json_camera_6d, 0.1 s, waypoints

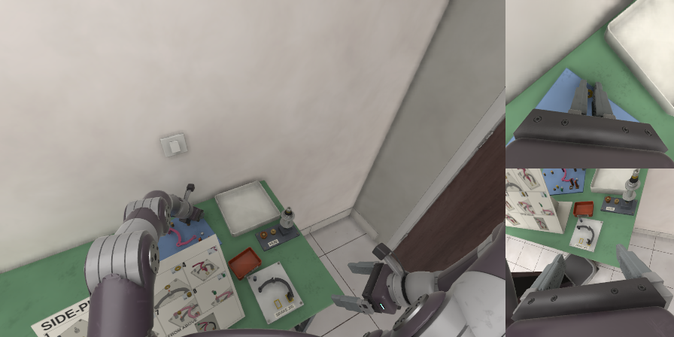R 236 289 615, -55 29 79, 62 -49 61, 94. L -228 196 1042, 21 31 93, 91 29 -30, 14. Base. Camera 892, 0 -72 -70
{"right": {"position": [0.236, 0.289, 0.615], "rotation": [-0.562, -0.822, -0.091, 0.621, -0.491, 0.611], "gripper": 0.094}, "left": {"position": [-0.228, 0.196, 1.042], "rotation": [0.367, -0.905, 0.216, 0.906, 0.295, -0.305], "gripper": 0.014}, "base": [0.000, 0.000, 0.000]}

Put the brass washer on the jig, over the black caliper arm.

{"right": {"position": [0.237, 0.289, 0.615], "rotation": [-0.562, -0.822, -0.092, 0.621, -0.492, 0.611], "gripper": 0.094}, "left": {"position": [-0.227, 0.196, 1.042], "rotation": [0.367, -0.904, 0.221, 0.906, 0.294, -0.306], "gripper": 0.000}, "base": [0.000, 0.000, 0.000]}
